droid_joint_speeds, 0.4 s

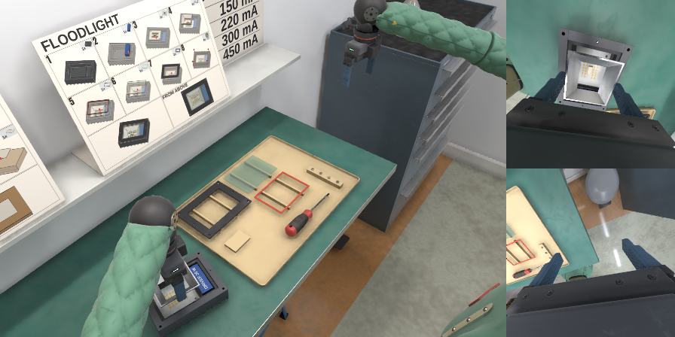R joints 106 59 -85 98 -79 107 -140, 759 -409 236, 0 0 -100, 0 -100 0, 110. L joints 95 70 -84 120 96 -98 132, 638 382 87, 0 0 -100, 99 -14 0, 87. Torso joints 456. Camera 149 557 863, 56 -48 -68, -67 -75 -2

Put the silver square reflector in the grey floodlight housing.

[0.01, 0.00, 0.00, -0.01, 0.01, 0.01, 0.00, 0.00, 0.03, 0.02, -0.02, 0.00, 0.02, 0.00, 0.01, 0.23, -0.010]
